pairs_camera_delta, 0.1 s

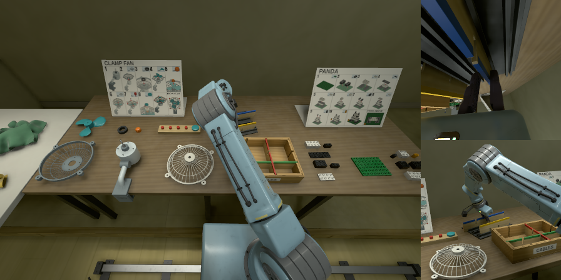R 120 -137 926, 37 44 82, -27 -79 55, 19. Camera 674, 0 -65 -76

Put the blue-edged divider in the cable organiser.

position x=+1 y=+4 z=-1
